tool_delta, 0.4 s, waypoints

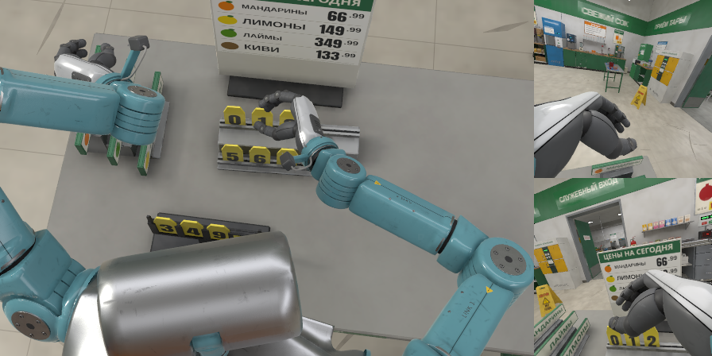R -6 1169 563, -76 57 31, 29 -14 95, 23, tips 15 27 125, 21 65 125, 4 65 125. L -277 983 590, 3 61 79, 100 0 -4, 22, tips 15 -28 124, 21 -66 126, 4 -66 125. Base. Camera 1440, 0 94 35, 100 0 0

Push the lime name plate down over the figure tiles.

R500499499500500500501t500500500i500500500m500500500 L497419498503502453501t500500500i500500500m500500500 B500499500
